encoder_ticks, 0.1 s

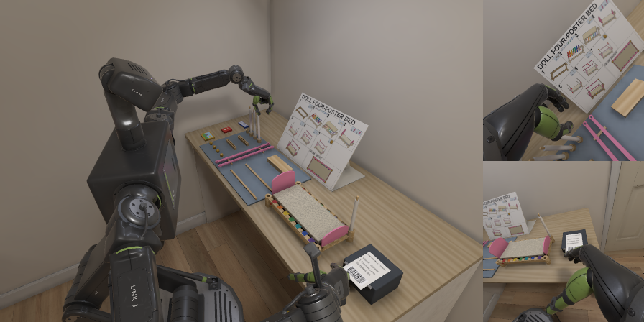R joints 54 78 -55 99 -57 55 -165, 448 -286 180, -25 71 -66, 97 18 -18, 96, tips 15 -12 123, 21 106 124, 4 106 125, -13 107 122, -28 104 102. L joints 76 91 -67 90 86 -60 5, 458 558 217, 5 1 -100, -99 -10 -5, 26, tips 15 -26 124, 23 -67 126, 7 -68 126, -10 -41 66, -22 -39 60. Torso joints 349. Base. Camera 271 -718 839, 4 82 -57, 99 -10 -7
2659,2939,1420,3172,1396,2676,175,96,15,-12,123,21,106,124,4,106,125,-13,107,122,-28,104,102,2918,3083,1282,3072,3031,1369,2109,26,15,-26,124,23,-67,126,7,-68,126,-10,-41,66,-22,-39,60,349,0,0,2048

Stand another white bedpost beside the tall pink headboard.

2660,2939,1420,3172,1396,2676,176,96,15,-12,123,21,106,124,4,106,125,-13,107,122,-28,104,102,2905,3103,1286,3001,3047,1379,2077,26,15,-26,124,23,-67,126,7,-68,125,-10,-41,66,-21,-39,60,349,0,0,2048
